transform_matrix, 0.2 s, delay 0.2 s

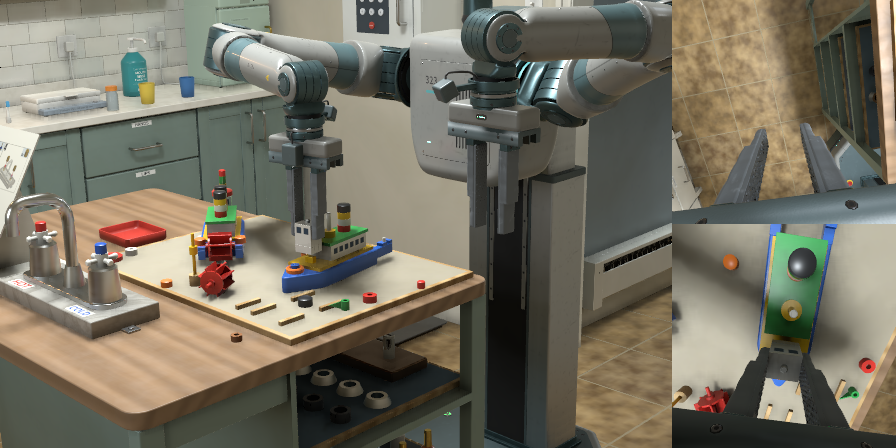R 595 69 109, 1 0 -100, -16 99 0, 35. L 624 500 211, 0 0 -100, -4 -100 0, 40. Base. Camera 1737 1391 611, -65 -71 -27, -73 68 -3
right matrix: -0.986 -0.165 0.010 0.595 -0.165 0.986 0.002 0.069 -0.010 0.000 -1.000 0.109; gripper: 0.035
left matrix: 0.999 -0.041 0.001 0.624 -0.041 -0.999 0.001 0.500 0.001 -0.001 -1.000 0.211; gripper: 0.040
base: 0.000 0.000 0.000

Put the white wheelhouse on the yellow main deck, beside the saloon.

right matrix: -0.986 -0.165 0.001 0.591 -0.165 0.986 0.005 0.068 -0.002 0.005 -1.000 0.098; gripper: 0.025
left matrix: 0.999 -0.041 0.001 0.624 -0.041 -0.999 0.002 0.500 0.001 -0.002 -1.000 0.211
